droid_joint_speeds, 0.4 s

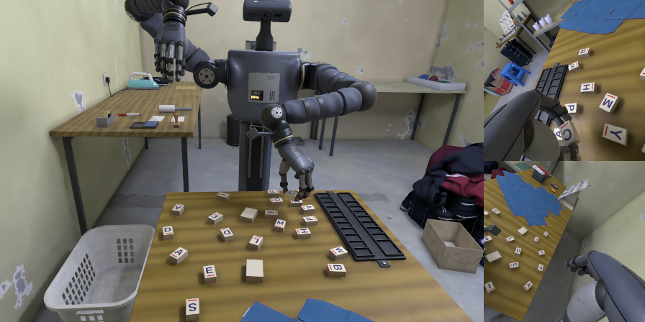R joints -7 132 30 113 111 -60 43, 479 -274 367, 0 0 -100, 100 0 0, 96, tips 15 -12 123, 21 106 124, 4 106 125, -13 107 122, -28 104 102. L joints 86 12 -97 85 54 -98 115, 591 46 66, 0 0 -100, -74 -67 0, 31, tips 15 -22 124, 23 -69 125, 6 -69 125, -9 -40 59, -21 -40 53. Torso joints 648. Base. Camera 1342 -136 465, -93 4 -38, 4 100 3

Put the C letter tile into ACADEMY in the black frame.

[0.00, 0.00, 0.00, 0.01, -0.01, 0.01, 0.01, 0.00, 0.000, 0.000, 0.000, 0.000, 0.000, 0.000, 0.000, 0.000, 0.000, 0.000, 0.000, 0.000, 0.000, 0.000, 0.000, -0.04, 0.12, 0.06, -0.38, 0.07, -0.12, 0.16, 0.83, 0.000, 0.000, 0.000, 0.000, 0.000, 0.000, 0.000, 0.000, 0.000, -0.002, -0.002, -0.002, -0.001, -0.002, -0.002, 0.003, 0.000, 0.000, 0.000]
